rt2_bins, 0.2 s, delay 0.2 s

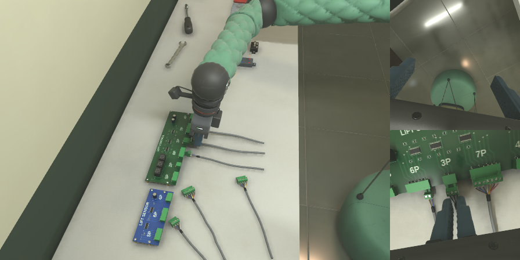R 816 -420 829, 11 -10 -99, -71 -71 -1, 7. L 733 155 993, 0 0 -100, 0 -100 0, 110. Camera 1154 99 1532, -36 -58 -73, -83 55 -2

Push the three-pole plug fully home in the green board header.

0 130 124 127 128 128 128 235 128 128 128 128 128 128 0
